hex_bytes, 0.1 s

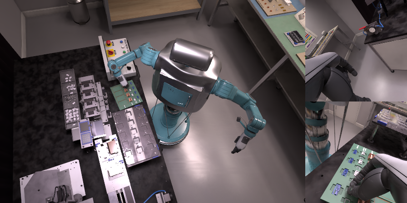R -117 1434 862, 30 93 23, 34 12 -93, 0, tips 15 38 125, 16 53 125, 7 44 69. L 580 1210 304, 0 100 0, 44 0 90, 39, tips 15 -10 124, 15 -84 125, 6 -44 74. Base. Camera 1634, 5 89 44, 100 -6 0

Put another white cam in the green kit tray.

8008008008067FE7F3FFF8037E680180382980A80080080E800800800800800800976800800800800800800800800800800800800
